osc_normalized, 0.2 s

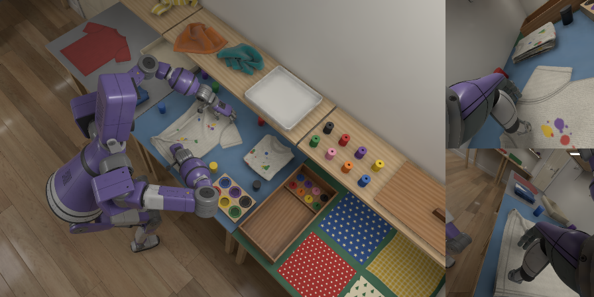R 340 30 754, 0 3 -100, -3 100 3, 58, tips 15 10 124, 21 83 125, 4 83 125, -12 84 122. L 647 152 753, 5 3 -100, -81 59 -2, 58, tips 15 -10 124, 21 -83 125, 4 -83 125, -13 -84 122. Base. Camera 230 -779 2353, 19 43 -88, 92 -39 1

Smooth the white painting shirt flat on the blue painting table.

[-0.001, -0.001, -0.078, 0.000, 0.000, 0.000, -0.20, 0.000, 0.000, 0.000, 0.000, 0.000, 0.000, 0.000, 0.000, 0.000, 0.000, 0.000, 0.000, 0.002, 0.000, -0.076, 0.000, 0.000, 0.000, -0.21, 0.000, 0.000, 0.000, 0.000, 0.000, 0.000, 0.000, 0.000, 0.000, 0.000, 0.000, 0.000, 0.000, 0.000, 0.000]
